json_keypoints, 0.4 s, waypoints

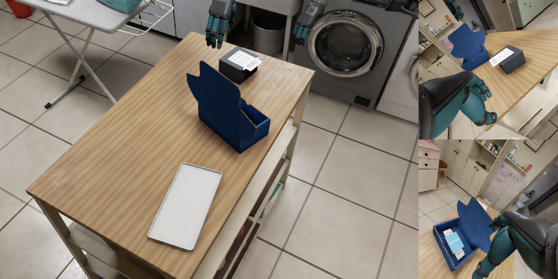R 466 -148 1153, 0 0 -100, 100 0 0, 96, tips 15 -12 123, 21 106 124, 4 106 125, -13 107 122. L 98 28 957, 0 -2 -100, -96 28 -1, 36, tips 15 -21 124, 21 -72 125, 4 -72 125, -13 -73 122. Base. Camera 1414 237 1837, -59 -28 -76, -41 91 -1
{"right": {"points": [465.9, -147.6, 1273.4, 407.9, -147.5, 1153.4, 523.9, -147.5, 1153.4], "thumb": [14.9, -12.0, 123.1], "index": [21.1, 105.6, 124.2], "middle": [3.9, 106.3, 125.3], "ring": [-12.5, 106.7, 121.6]}, "left": {"points": [97.5, 30.0, 1076.9, 71.0, 35.9, 956.7, 124.9, 20.4, 957.2], "thumb": [15.2, -21.0, 124.1], "index": [21.3, -72.1, 124.9], "middle": [4.1, -72.0, 125.3], "ring": [-12.7, -72.6, 121.7]}, "base": [0.0, 0.0, 0.000]}

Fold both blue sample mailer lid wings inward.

{"right": {"points": [466.0, -147.6, 1264.4, 408.0, -147.5, 1144.4, 524.0, -147.6, 1144.4]}, "left": {"points": [97.5, 29.7, 1076.6, 71.2, 35.5, 956.4, 124.9, 20.0, 956.9], "thumb": [15.2, -21.1, 124.2], "index": [21.7, -72.0, 124.9], "middle": [4.2, -72.3, 124.6], "ring": [-12.1, -72.8, 121.3]}, "base": [0.2, 0.0, 0.000]}
